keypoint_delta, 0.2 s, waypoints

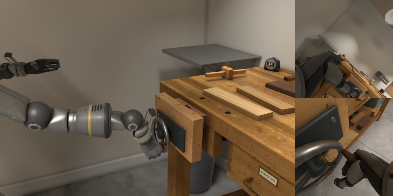R 27 599 1030, 5 67 74, 63 55 -54, 1, tips 13 10 104, 23 16 65, 6 32 53, -9 32 49, -18 31 46. L -431 332 1303, 79 -4 -61, -60 13 -79, 81, tips 13 10 103, 18 -89 104, 3 -89 105, -11 -90 102, -24 -88 86. Camera 1335, 0 35 94, 100 1 0

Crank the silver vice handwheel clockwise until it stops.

R491538518496497503502503498t500501500i500500500m500501498r500500500l500500500 L500500501
